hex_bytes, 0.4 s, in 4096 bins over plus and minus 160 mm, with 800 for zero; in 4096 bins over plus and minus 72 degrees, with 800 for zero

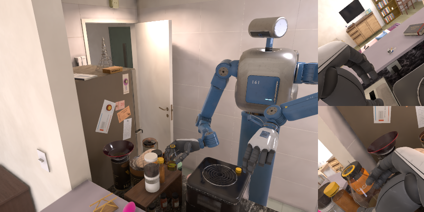R 52 711 1072, -62 36 -70, -75 -3 66, 55, tips 22 27 176, 30 102 178, 6 105 178, -17 103 172, -40 101 155. L 401 608 823, -20 97 -16, 62 26 74, 47, tips 21 -32 177, 34 -100 178, 9 -100 178, -14 -57 94, -30 -56 84. Camera 1957, -1 34 94, 100 3 0

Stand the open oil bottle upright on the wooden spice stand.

7427F9848800800800B428008008008008008008008008008008008008008008008048087FA800800800A7D800800800800800800800800800800800800800800800
